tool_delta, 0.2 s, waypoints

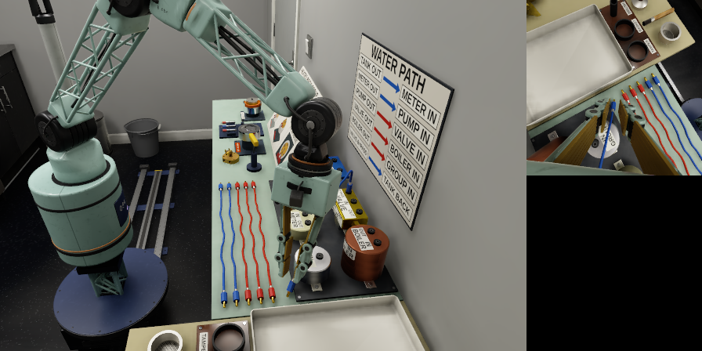R 64 619 564, -12 97 -21, -87 0 49, 24. Camera 701, 0 55 84, 100 0 0

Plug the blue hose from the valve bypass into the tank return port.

R498499506500500501500
